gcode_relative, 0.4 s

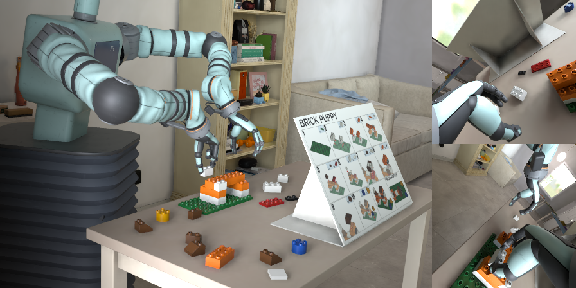R 419 -72 91, 0 0 -100, 53 85 0, 16, tips 13 19 104, 13 58 105, 6 38 52. L 500 105 101, 0 0 -100, -100 8 0, 46, tips 12 -10 104, 17 -68 105, 3 -68 105. Base. Camera 658 -1454 467, -15 96 -22, 99 17 5

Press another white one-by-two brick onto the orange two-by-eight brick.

T1 G91 G1 X1.0 Y-1.9 Z-6.4 A0.2 B0.4 C0.5 S0.5
T2 G91 G1 X0.0 Y0.0 Z0.0 A0.0 B0.0 C0.0 S45.7
